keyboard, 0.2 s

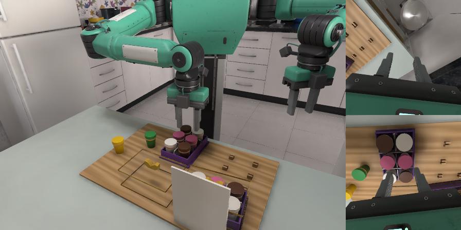R 33 354 593, 0 100 0, 91 -1 -41, 45. L 345 299 567, 0 100 -1, 99 0 16, 45. Base. Camera 469, -2 47 88, 100 4 0

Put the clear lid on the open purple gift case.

R> a15 r3 s19 e14
